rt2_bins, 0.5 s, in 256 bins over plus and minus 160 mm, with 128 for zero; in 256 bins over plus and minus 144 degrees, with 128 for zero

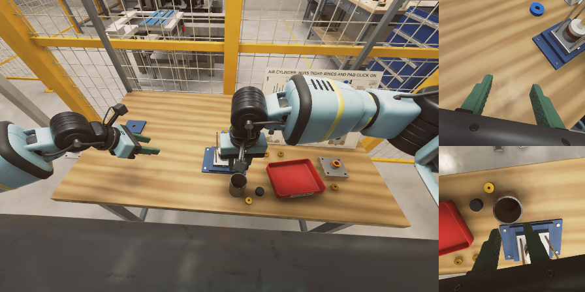R 391 -39 140, 0 0 -100, -9 100 0, 34. L 462 254 128, 45 -46 -77, -71 -70 0, 56. Base. Camera 134 4 558, 62 3 -78, 6 -100 0

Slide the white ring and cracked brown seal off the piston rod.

0 185 151 179 128 128 155 176 114 80 114 124 124 128 125 128 128 128
